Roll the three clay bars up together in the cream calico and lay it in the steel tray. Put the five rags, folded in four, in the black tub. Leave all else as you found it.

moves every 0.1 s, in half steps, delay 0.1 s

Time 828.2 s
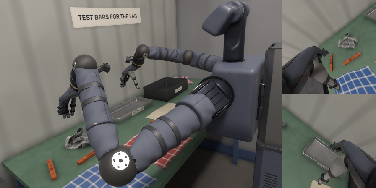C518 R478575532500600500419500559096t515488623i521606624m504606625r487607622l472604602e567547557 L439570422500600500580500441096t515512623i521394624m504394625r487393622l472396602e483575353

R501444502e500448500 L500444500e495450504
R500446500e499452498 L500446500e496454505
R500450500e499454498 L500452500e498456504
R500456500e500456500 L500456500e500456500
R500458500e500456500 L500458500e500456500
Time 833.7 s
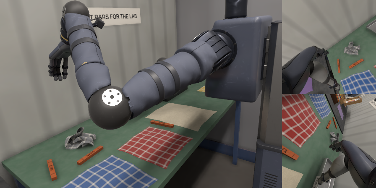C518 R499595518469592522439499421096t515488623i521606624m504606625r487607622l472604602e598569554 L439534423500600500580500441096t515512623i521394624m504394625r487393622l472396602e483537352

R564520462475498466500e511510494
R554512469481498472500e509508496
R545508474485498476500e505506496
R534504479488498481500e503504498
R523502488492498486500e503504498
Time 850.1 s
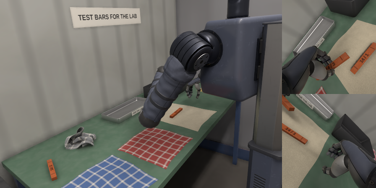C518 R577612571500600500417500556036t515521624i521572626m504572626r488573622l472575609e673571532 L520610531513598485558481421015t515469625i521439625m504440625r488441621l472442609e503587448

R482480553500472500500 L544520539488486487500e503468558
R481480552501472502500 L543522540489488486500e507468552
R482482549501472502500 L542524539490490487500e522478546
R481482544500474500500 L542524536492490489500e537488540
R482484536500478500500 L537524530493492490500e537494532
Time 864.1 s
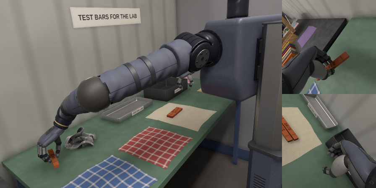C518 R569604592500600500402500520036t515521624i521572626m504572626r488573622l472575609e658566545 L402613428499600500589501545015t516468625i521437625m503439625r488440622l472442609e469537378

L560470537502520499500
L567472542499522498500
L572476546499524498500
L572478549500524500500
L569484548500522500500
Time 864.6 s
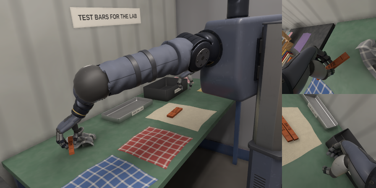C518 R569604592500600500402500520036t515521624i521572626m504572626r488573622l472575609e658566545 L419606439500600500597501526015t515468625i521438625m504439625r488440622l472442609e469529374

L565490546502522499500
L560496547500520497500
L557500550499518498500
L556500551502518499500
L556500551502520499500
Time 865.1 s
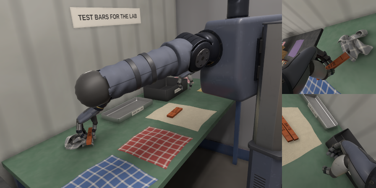C518 R569604592500600500402500520036t515521624i521572626m504572626r488573622l472575609e658566545 L436604452500600500600500507015t515468625i521438625m504439625r488440622l472442609e469532375

L558500551500520497500e495534524
L561500554500520497500
L559500556500522497500
L559502556499522496500
L559502558499520496500
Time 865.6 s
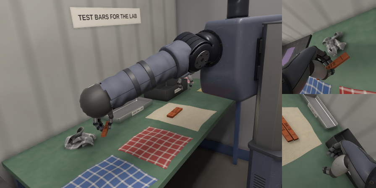C518 R569604592500600500402500520036t515521624i521572626m504572626r488573622l472575609e658566545 L452604466502600500599498488015t515468625i521438625m504439625r488440622l472442609e468543382

L560502560500520497500
L560502560500520497500
L560500560499520496500
L559500558499520496500
L559502558499520496500e503534560
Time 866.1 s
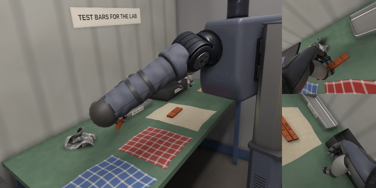C518 R569604592500600500402500520036t515521624i521572626m504572626r488573622l472575609e658566545 L469604482505600498595494469015t515468625i521438625m504439625r488440622l472442609e469557395

L557502560498518494500e505532564
L558502561500518493500t497481494m501508497r500502499e510532567
L557502560498516494500e512530566
L556502558499516496500e514526569
L554500559499516496500e518522567
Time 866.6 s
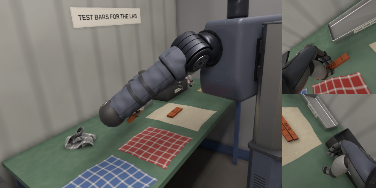C518 R569604592500600500402500520036t515521624i521572626m504572626r488573622l472575609e658566545 L485605498510599495588489454015t514468625i521438625m505439625r487439622l472442609e471566413

L555502556498514494500e520520567
L554502555498512494500e522518566
L554504555498510494500e522514566
L551502554498510494500
L547502552498508494500
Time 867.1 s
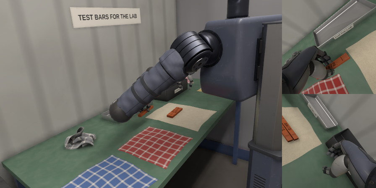C518 R569604592500600500402500520036t515521624i521572626m504572626r488573622l472575609e658566545 L499606514514599492582484444015t514468625i521438625m505439625r487439622l472442609e477571431

L547502550498506494500t499481494i500508498r500502499
L546502548496506495500
L546506548496504495500
L544510549497502492500
L544514549496502491500
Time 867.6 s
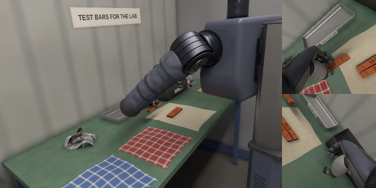C518 R569604592500600500402500520036t515521624i521572626m504572626r488573622l472575609e658566545 L512607527519597488577477441015t514468625i521438626m505439626r487439621l472442609e485574447

L544518549496502491500
L546520548496502491500
L543522548494502489500e536494548
L542524546494500489500
L540524543496500491500
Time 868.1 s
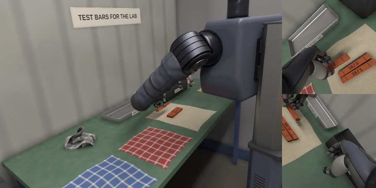C518 R569604592500600500402500520036t515521624i521572626m504572626r488573622l472575609e658566545 L525613540528594482574467441015t514468625i521438626m505439626r487439621l472442609e495574460

L536522538496500491500t500481494m500508496
L528518534496500491500
L523516528495500494500
L518512521498502497500
L511506512
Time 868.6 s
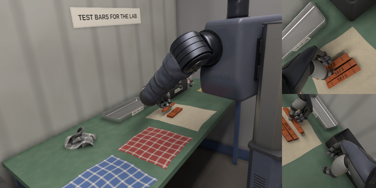C518 R569604592500600500402500520036t515521624i521572626m504572626r488573622l472575609e658566545 L533618549535591477571458443015t515468625i521438626m504439625r487439621l472442609e505573470

L504502502502500499500
hold
L499498498
L500500500
L500506500
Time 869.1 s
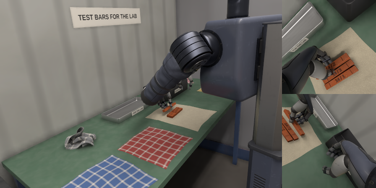C518 R569604592500600500402500520036t515521624i521572626m504572626r488573622l472575609e658566545 L534619550535591477570458442015t515468625i521438626m504439625r487439621l472442609e506572471

L500512500
L499516498498498501500
L499518498
L497516500
L498512501t500485496i499506498m500506498r500501500
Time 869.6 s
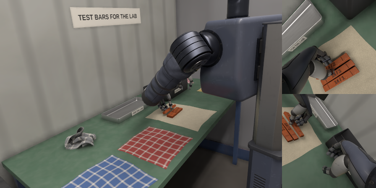C518 R569604592500600500402500520036t515521624i521572626m504572626r488573622l472575609e658566545 L534623550535591477571458443015t515468625i521438626m504439625r487439621l472442609e507573471

Lt500495499i500502499m500502499
Lt500501500i500499500m500499500r500499500l500499500
L499498498t500502500i500498500m500498500r500498500l500497500
Lt500503500i500497500m500497500r500496500l500496500
Lt500504500i500496500m500496500r500495500l500495500
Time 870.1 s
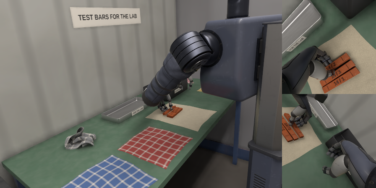C518 R569604592500600500402500520036t515521624i521572626m504572626r488573622l472575609e658566545 L534624550535591477571458443019t515471625i521436626m504437625r487438621l472440609e508574470

Lt500507499i500494500m500494500r500494500l499489500
Lt500504499i500496500r500495500l500491500
Ll501493500
hold
Ll500499500
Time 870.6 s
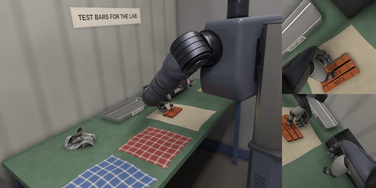C518 R569604592500600500402500520036t515521624i521572626m504572626r488573622l472575609e658566545 L534624550535591477571458443031t515476624i521430626m504431625r487430621l473428609e508574470

hold
Lt500499500
hold
L500498500
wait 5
L502500499
hold
hold
hold
R494502499 L497484500501502504500
R489504498 L496470501502504509500
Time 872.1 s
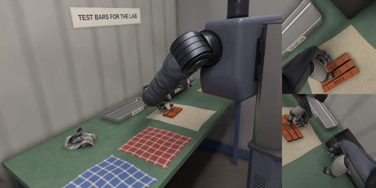C518 R569604592500600500402500520036t515521624i521572626m504572626r488573622l472575609e658566545 L534624550535591477571458443030t515475624i521430626m504431625r487430621l472428609e508574470

R483504498500502500500 L493464500503506510500
R479506496500504500500t500498501i500502500m500502500r500502500l500502500 L490470497504508512500t500504500i500497500m500496500r500496500l500496500
R472508489500504500500 L483480490508510514500t500505500i500495500m500495500r500495500l500495500
R464512482500504500500t500499500i500502500 L474490485511512514500i500496500e466498478
R452514473501504502500 L462496476514514515500
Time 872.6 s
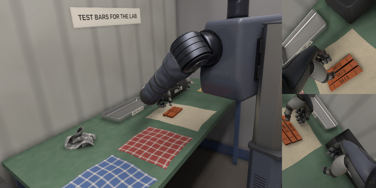C518 R564606591500600499403500522039t515519625i521573626m504574626r487574622l472577609e654568545 L531616550524595479571468437036t515478624i521428626m504427625r487427622l472425609e504572470

R443518468501506502500 L452496469516516515500t500501500
R440522463500506500500 L446498465516520515500
R438522464502506499500 L445500464516520515500
R442524469502506499500 L450500470515518514500
R447528472500506500500 L456502478513516510500
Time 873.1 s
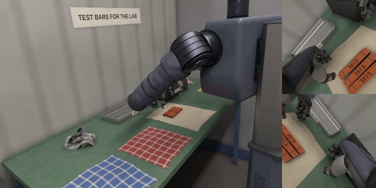C518 R549611582500600500404500527040t515520624i521574626m504574626r487575622l472577609e644573544 L518616542507599491563489423040t515480624i521426626m504426625r487425622l472423609e491573456

R454532479500506500500 L466512488510512507500
R465532486500506500500 L475522494509508506500e481500472
R481522494 L488518497
R494508499 L494506499501502502500
L500500500
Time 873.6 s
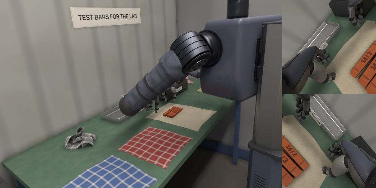C518 R539619577501600500405501532040t515520624i521574626m504574626r487575622l472577609e635577541 L509619539500600500555500417040t515480624i521426626m504426625r487425622l472423609e484573447

hold
hold
hold
R496508501t500501500i500499500m500499499r500495499l500495500 L496508505t500498500i500501500m500501500r500505500l500505500
R494518502t501510499i500494499m500496499 L493518508t501489498i500506499m500503499
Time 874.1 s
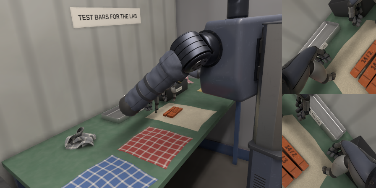C518 R538619578500600500405500532040t515520624i521574626m504574626r487574622l472577609e635577541 L509619539500600500555500416040t515480624i521426626m504426625r487425622l472424609e484573447

R492524503t500503500i500496500m500496500l500498500 L493524508t500496500i500504500m500504500r500503500l500502500
R491524502t501508498i500495499m500497499r500499500l500499500 L495524506t501492498i500505499m500503499r500501500l500501500
R496520501t501519495i499490498m500494499 L497520502t501483495i499510498m500506499
R500518500t500503500i500498500m500499500 L500518500t500498500i500502500m500501500
R502514499t500507499i500496500m500497500 L502514499t500495500i500504500m500502500
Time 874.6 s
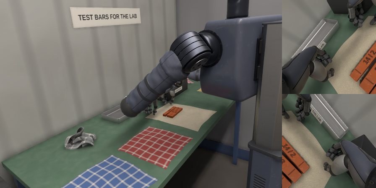C518 R537625578500600500405500532015t516536621i521564624m504568624r488570621l472572609e633579540 L508625541500600500555500416015t516464621i521436624m504432624r487430622l472428609e485574447

R499510498t499493503i500500501m500498501r500496500l500496500 L502510499t499507503i500500501m500502501r500504500l500504500
R500504500t499498502i500497501m500496501l500495500 Lt499502502i500503501m500504501r500505500l500505500
R502502499i500498501m500496501r500496500l500495500 L502502499t499501502i500503501m500504501r500505500l501506500
R506504498t500502500i500496500m500495500r500496500l500494500 L502502496t500497500i500504500m500505500r500505500l501506500
R508504497t500504500i500495500m500495500r500496500l501494500 L504502495t500495500i500506500m500506500r500505500l500506500
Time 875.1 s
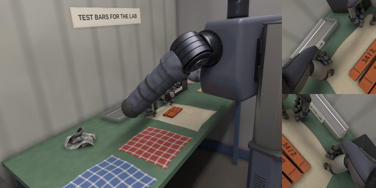C518 R537626578500600500405500532015t515532624i521562625m504563625r488565621l472567609e633579540 L508626541499600500555500416016t515468625i521438626m504436626r487435622l472434609e486575447

R509504498i500495500m500495500r500496500l501494500 L504502495t500495500i500506500m500506500r500505500l500505500
R512504499t500503500i500495500m500495500r500496500l500494500 L504502492i500506500m500505500r500505500l500506500
R512504499t500503500i500494500m500495500r500496500l500495500 L504504492t500495500i500507500m500506500r500505500l500506500
R512504499t500504500i500494500m500495500r500495500l500495500 L504504492t500495500i500507499m500506500r500505500l500506500
R512504499i500493499m500495500r500495500l500494500 L504504492t500495500i500509498m500506500r500505500l500506500
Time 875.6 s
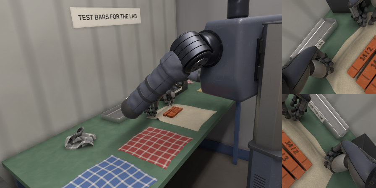C518 R539626577500600500405500532003t515537624i521555626m504556626r488559621l472557609e635580539 L509626539500600500555500416001t515461625i521445627m504445626r487443622l472444610e486575446

R510506500t500504500i500493498m500494500r500495500l500494500 L502504493t500494500m500506500r500505500l500506500
R507504500t500505500m500495500r500495500l500494500 L501502494m500506500r500505500l500505500
Rm500495500r500495500 Lt500494499r500506500
Rt500507500r500495500 Lt501485494i498510496m500504497
Rt500505499i499498499m500499499r500495500 L499504498t503471487i497517493m501507495
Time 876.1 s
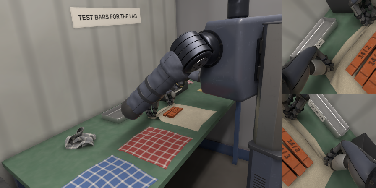C518 R540626577500600500405500532000t515540625i522551626m504549626r487551622l472549610e636580539 L510626538500600500555500416000t515458626i522449626m504452626r487452622l472451610e486576445

Rt501517493i498491496m500495497 Lt505462479i497523489m501510494
Rt503532486i498482492m501490495
R503506500500500500500t505540479i497477489m501487493
Ri498477489
hold
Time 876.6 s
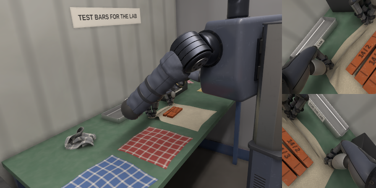C518 R540626577499600500405499532000t515542625i521550625m505549626r487547622l472549610e636580539 L510627538499600500555500416000t514453624i522450626m506452625r487453622l472451610e486576445

hold
Rm499487493
R503506500 L500500500
R506498498501500504500 L505492496504500502500
R511488494502500509500 L510484493508500504500
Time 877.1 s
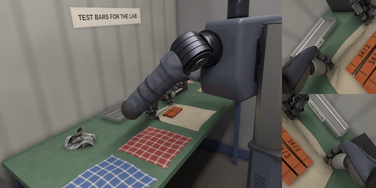C518 R540626577499600500405499532000t513547624i522549625m504548626r487547622l472549610e637580539 L510626537499600500555500416000t514453624i522450626m506452626r487453622l472451610e486576445

R514476492504500512500t506533481 L513476490512500506500m499510494
R514472489505500514500 L514472489513500508500
R513476490504500512500 L514474489512500509500t505467481e497498492
R510480493503500510500 L511482492508500507500t499501500i499502499m496498500r500496500l500498500
R505490496 L505490496505500504500l501496500
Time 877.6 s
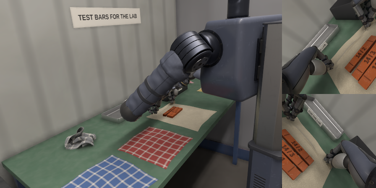C518 R543620575488599504406488531000t513548624i522549625m504548626r487547622l472549610e645580537 L513620535493599510554513417000t516454624i522449626m507452625r487453622l472451610e485577442

Lt500497498i499505498m498499499
Lt501490496i499508497m500502499
R500500500 Lt502488496i499509497m500502499
Lt501493497i499506497m500501499
Lt500501500i499503499m500499500
Li499502499m500499500
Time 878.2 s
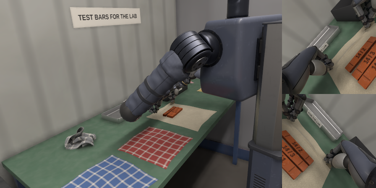C518 R543619574487599504406486531000t513548624i522549625m504548626r487547622l472549610e646580536 L513619535492599512554514417000t514454624i522448626m504451625r487449622l473447610e485576441

Lt500499499i500503499
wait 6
Lt500499499m499499500
hold
hold
hold
hold
Lm501500500
hold
Lm500501500
Lm500501500
hold
hold
hold
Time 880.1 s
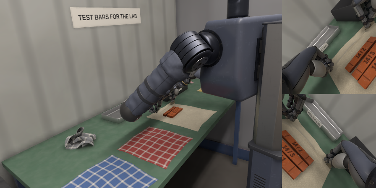C518 R544619575487599504406486531000t513548624i522549625m504548626r487547622l472549610e647580536 L513619535492599512554514417000t514456623i522448626m504450625r487449622l473447610e485576441

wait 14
Lt500499500i500499501m500501499
Lt499512503i500486503m501507492r501503497l500501499
Lt498529504i499470503m502513475r503514483l505508493
Lt496549500i496459499m503509460r504516462l509517475
Lt501539498i494462495m501500464r502506454l506514459
Lt503525497i496475495r500495467l501503462
Lt503513497i497489496r499494485l498496479
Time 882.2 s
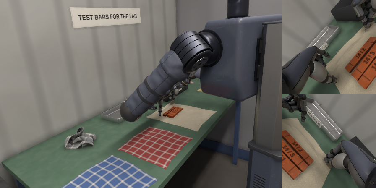C518 R544619575487599504406486531000t513548624i522549625m504548626r487547622l472549610e647580536 L513619535492599512554514417052t512500625i519405627m506461584r491466582l481465583e485576441

Lm500498497l499497492
Lm500498497
Lr500500499
Li499496499
hold
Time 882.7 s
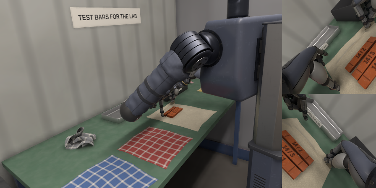C518 R544619575487599504406486531000t513548624i522549625m504548626r487547622l472549610e647580536 L513619535492599512554514417070t515513623i516398625m506457575r490460566l479461560e485576441

Lt500499501
hold
Lt500493502i500506502
R500500500500498500500t505523488i497488494m500497497r499506501l499505501 L498500501499502498500t500487502i500516502
R500500503499494498500t502495499i499507500m499514500r499517502l497519502 L497500502499506498500t500486501i500515501
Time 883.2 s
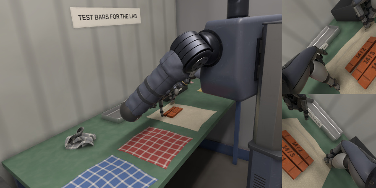C518 R544619574487599504406486531000t513548624i522549625m504548626r487547622l472549610e647580536 L513619535492599512554514417067t515509624i515398625m506457575r490460566l479461560e485576441

R498500504499490498500t502473501i501527501m499529501r498533502l499527501 L494500502497510500500i500510499
R498500504500486497500t503467501i502526499r501522500l502525499 L494500502496512498500i500510500
R498502504499486496500t501472501i501520499m501513499r502511498 L495500504496514498500i500506500
R496500505498484494500i500508499m501507498r501506498l502508498 L495500504496514498500t500498498i500505500
R496500505499484496500t500495500r500505499 L492502503496514498500t500491500i500503500
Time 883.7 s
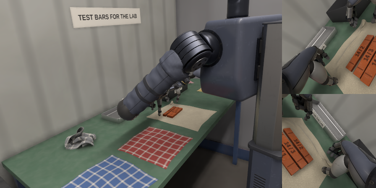C518 R543620575490599502403489521046t515516624i521579625m504576626r488576622l472580610e645578539 L512619536495599509545511412044t515496625i515417625m506457575r490460566l479461560e483574441

R496502505499482496500 L492502503495516496500t500495500i500507500m500500499l500500499
R498502504499482496500 L494500505495518496500t500499500i500501500
R498498507499482496500 L494500505496516498500t500497500
R496500505500482493500 L492502503496516498500
R496500505501484494500 L492500503496516498500
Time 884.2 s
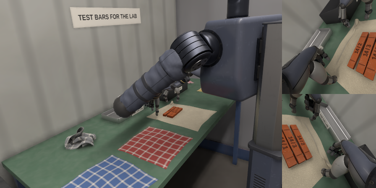C518 R543620577494600500400494504052t515513624i521580625m504580625r487581622l473583609e641575543 L511620537498600505532506405036t515489625i515420625m506456574r490460566l479461559e479571440

R498502504499484496500 L492500503496514498500t501489499i501512499m500500499r500499498l500499499
R498500504499484496500 L495500504496514498500t500499500i499500500m500500501r499500500l500500501
R498500504500486497500 L495500504496514498500i500497500m500500501l500500501
R498500504500488497500 L494500502496512501500r500500501
R500502503500490497500 L497500502497508500500i500498500
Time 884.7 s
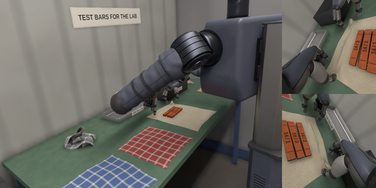C518 R542620578498600500401498490052t515513624i521580625m504580625r487581622l473583609e636573545 L509620538500600501519501402032t515485625i515421625m506457574r490460566l478461560e477567441

R498500501500492497500 L498500501497506500500
R498500501 L498500501
L500500500500502500500
hold
hold
R503508498 L501508502e498498504
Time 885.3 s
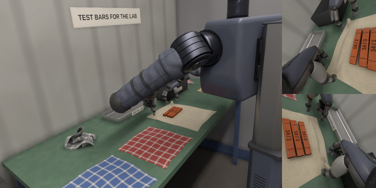C518 R542620579500600500401500485052t515513624i521580625m504580625r487581622l473583609e634572546 L508620538500600500515500401033t515486625i515420625m506456575r490460566l478461560e476566441

R504516495 L505516504
R504520495 L505520504
R503520498 L504522502
R502518499 L501520502
R499514498 L501516502
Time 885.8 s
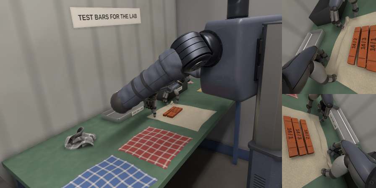C518 R543624578500600500401500485052t515513624i521580625m504580625r487581622l473583609e634573545 L509624538500600500515500401033t515486625i515420625m506456575r490460566l478461560e477567442

R500512500 L500512500
R500510500 L500508500
hold
hold
Rt500506500i500496500m500496500r500496500l500495500 Lt500495500i500504500
